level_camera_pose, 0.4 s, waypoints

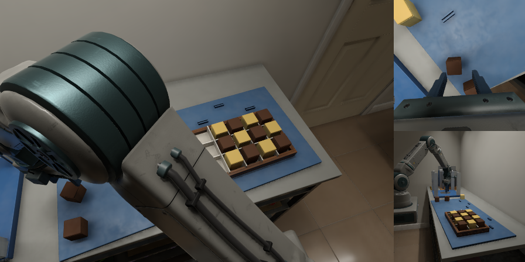R -341 571 238, 1 100 0, 99 -1 -13, 54. Base. Camera 696, 1 82 57, 100 -1 0
R415643309501600500599499487054 B500500500

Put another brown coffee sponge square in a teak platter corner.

R411652309500600500599500487054
